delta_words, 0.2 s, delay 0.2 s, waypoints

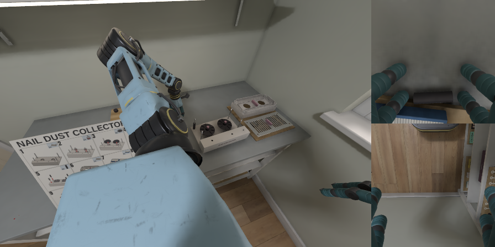R 349 302 8, 0 100 0, -30 0 95, 112, tips 19 -66 131, 19 66 131, -19 66 131, -19 -66 131. L -56 562 575, 3 100 2, 46 0 -89, 60, tips 18 38 131, 19 -38 131, -19 -38 132, -19 38 131. Base. Head 72 49. Camera 577, 0 75 66, 100 0 0

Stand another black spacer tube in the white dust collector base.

R right 0 tipaway 0 L right 0 close 21t500492499i500510499m500510499r500490499 B500500500
